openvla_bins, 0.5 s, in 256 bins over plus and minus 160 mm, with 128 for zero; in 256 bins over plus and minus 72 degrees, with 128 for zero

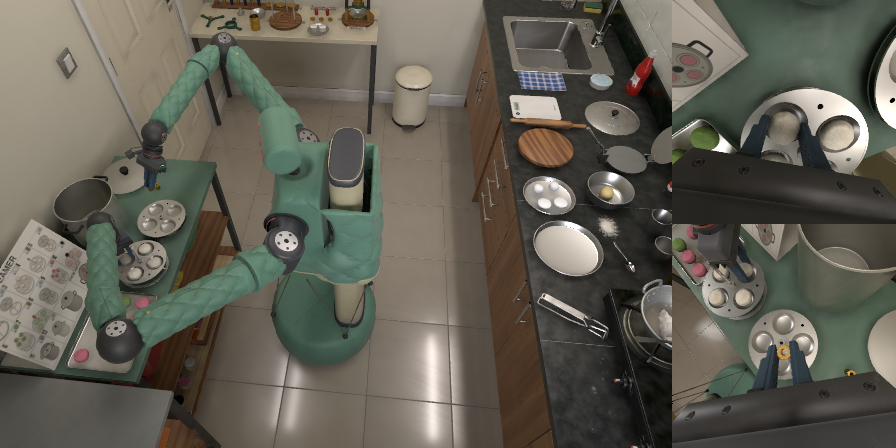R -712 -149 1763, -27 85 45, -82 -45 36, 17. L -787 127 1720, 2 60 80, 78 -51 37, 40. Base. Camera 2274, -2 -60 -80

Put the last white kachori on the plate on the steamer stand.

127 135 122 128 128 128 0 124 127 122 128 128 128 136 128 128 128
